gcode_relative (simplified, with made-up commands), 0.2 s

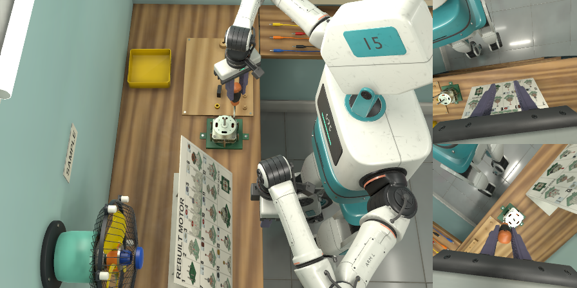R 347 -237 229, 0 0 -100, 92 38 0, 31. L 339 177 283, 0 0 -100, 16 99 0, 51. Base. Camera 526 628 1578, -6 -46 -89, -99 14 -1

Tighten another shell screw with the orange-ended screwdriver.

T1 G91 G1 X-2.2 Y-1.7 Z-0.4 A0.0 B-0.1 C24.6 S21.9
